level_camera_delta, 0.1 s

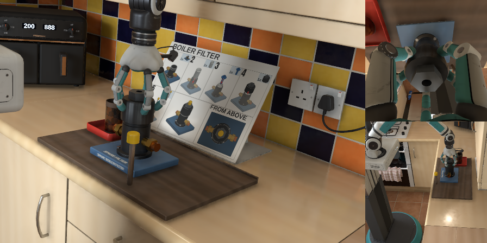R -77 312 1091, 0 100 0, -22 0 -98, 75, tips 0 -44 146, 43 -13 146, 27 38 146, -27 38 146, -43 -13 146. Base. Camera 477, 3 30 95, 99 -11 0

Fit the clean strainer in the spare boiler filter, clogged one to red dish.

R499502499500505500497t500500500i500500500m500500500r500501501 B500500500
